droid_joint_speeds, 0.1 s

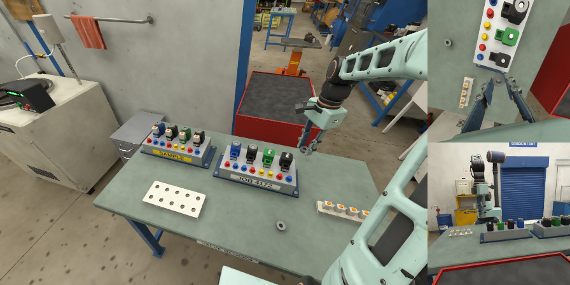R joints 23 25 24 94 -11 64 -118, 529 -39 185, 0 0 -100, 85 53 0, 30. Torso joints 399. Base. Head 17 44. Camera -1 159 639, 69 21 -69, 29 -96 0

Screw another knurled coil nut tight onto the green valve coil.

[-0.09, 0.01, 0.38, -0.17, -0.07, 0.26, -0.98, 0.86, 0.000, 0.000, 0.000, 0.00, 0.00, 0.00]
